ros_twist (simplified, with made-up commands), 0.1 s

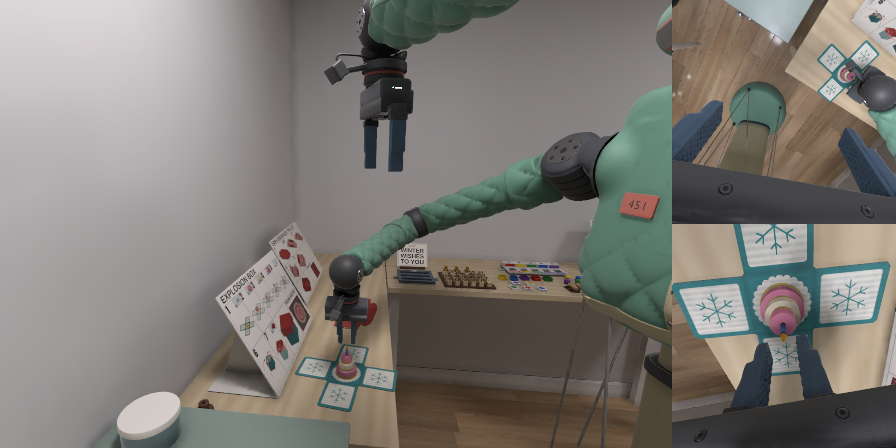R 618 -387 960, -6 -15 -99, 95 -32 0, 24. L 633 -110 1444, 0 0 -100, 0 -100 0, 110. Base. Camera 824 419 1457, -21 -96 -20, -98 21 0

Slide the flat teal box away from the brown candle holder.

right_twist: {linear: {x: 0.005, y: 0.010, z: 0.001}, angular: {x: 0.00, y: 0.00, z: 0.00}}
right_gripper: {position: 0.024}
left_twist: {linear: {x: 0.006, y: 0.013, z: -0.002}, angular: {x: 0.00, y: 0.00, z: 0.00}}
left_gripper: {position: 0.110}
cmd_vel: {linear: {x: -0.010, y: -0.027}, angular: {z: -0.03}}
